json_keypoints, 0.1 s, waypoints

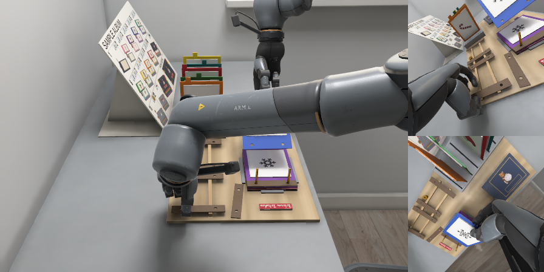R 508 -74 146, -9 87 -49, 5 -48 -87, 0, tips 17 40 123, 24 56 124, 6 56 124, -13 42 57. L 667 200 32, 0 0 -100, -29 96 0, 11, tips 17 -27 108, 26 -66 109, 6 -44 75, -13 -41 66. Base. Camera 551 816 582, 10 -84 -53, -99 -11 -1
{"right": {"points": [519.1, -178.5, 204.0, 508.0, -69.4, 154.5, 509.0, -79.0, 137.0], "thumb": [16.7, 40.0, 123.1], "index": [24.3, 55.7, 124.1], "middle": [5.6, 55.7, 123.7], "ring": [-13.5, 42.0, 57.0]}, "left": {"points": [667.3, 199.7, 152.0, 662.2, 214.9, 32.0, 671.4, 185.1, 31.9], "thumb": [17.0, -27.1, 108.0], "index": [25.7, -65.8, 108.6], "middle": [5.6, -43.7, 75.0], "ring": [-13.2, -40.7, 66.1]}, "base": [0.0, 0.0, 0.000]}

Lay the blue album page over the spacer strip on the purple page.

{"right": {"points": [512.7, -177.5, 166.1, 501.2, -60.5, 140.0, 501.8, -66.5, 120.6], "thumb": [18.8, 56.9, 116.6], "index": [23.3, 47.4, 121.5], "middle": [5.6, 48.8, 120.6], "ring": [-13.3, 41.3, 57.5]}, "left": {"points": [667.7, 200.5, 152.1, 662.3, 215.6, 32.1, 671.7, 184.7, 32.1], "thumb": [17.0, -26.4, 108.1], "index": [26.0, -66.3, 109.5], "middle": [5.6, -43.9, 74.6], "ring": [-13.3, -40.8, 66.2]}}
